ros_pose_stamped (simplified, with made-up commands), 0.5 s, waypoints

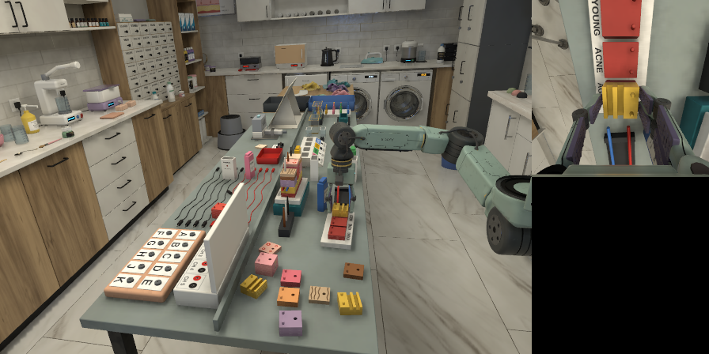R 716 -59 60, 0 0 -100, 90 44 0, 56. Base. Camera 172 870 631, 63 -67 -39, -75 -66 -6
pose: {position: {x: 0.7155, y: -0.0586, z: 0.0601}, orientation: {x: -0.531, y: -0.847, z: 0.001, w: 0.001}}
gripper: {position: 0.0562}
base: {forward: 0.0000, left: 0.0000, turn_left: 0.000}

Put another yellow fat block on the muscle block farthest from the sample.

pose: {position: {x: 0.7144, y: 0.0055, z: 0.1086}, orientation: {x: -0.619, y: -0.785, z: -0.005, w: 0.007}}
base: {forward: 0.0001, left: -0.0002, turn_left: 0.000}
